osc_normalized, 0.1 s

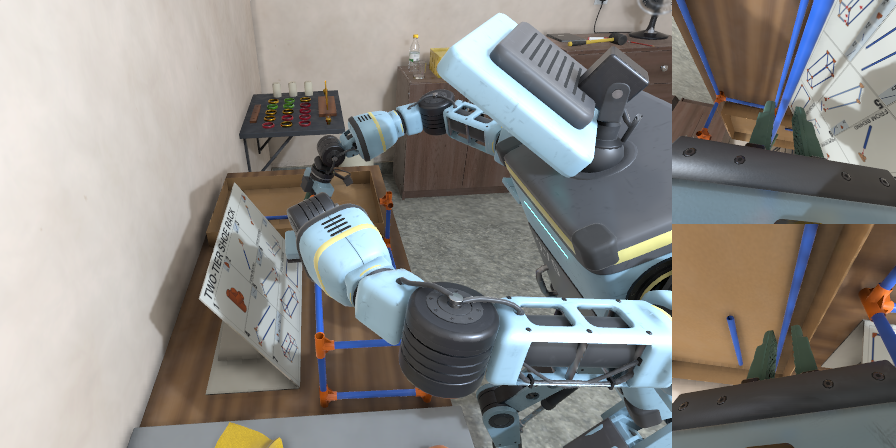R 597 -521 84, 39 1 -92, -38 91 -15, 19. L 554 -112 209, 2 -51 -86, 100 4 0, 22. Base. Camera 517 589 770, 0 -83 -55, -100 3 -3

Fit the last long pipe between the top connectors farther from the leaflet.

[-0.021, 0.002, -0.004, 0.083, -0.055, -0.161, 0.65, 0.000, 0.000, 0.000, 0.000, 0.000, 0.000, 0.60, 0.000, 0.000, 0.000]
